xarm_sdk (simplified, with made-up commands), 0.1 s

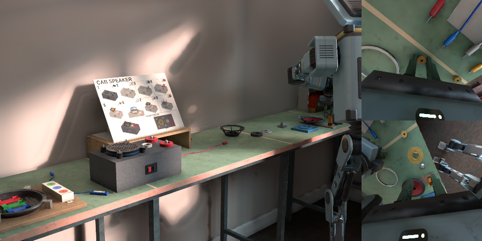R 334 30 189, 0 1 -100, -88 -48 0, 44. L 511 42 20, 1 0 -100, -34 -94 0, 22. Base. Camera -2168 881 576, 98 3 -22, 3 -100 0
right.set_servo_cartesian([333.5, 29.7, 189.3, -179.9, 0.3, -61.1])
right.set_gripper_position(342)
left.set_servo_cartesian([511.0, 42.1, 19.6, 180.0, -0.4, -19.9])
left.set_gripper_position(173)
base.move(0.0, 0.0, 0.0)

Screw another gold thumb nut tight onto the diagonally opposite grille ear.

left.set_servo_cartesian([511.0, 42.1, 21.6, 180.0, -0.4, -19.9])
left.set_gripper_position(0)
base.move(-0.1, 0.1, 0.0)
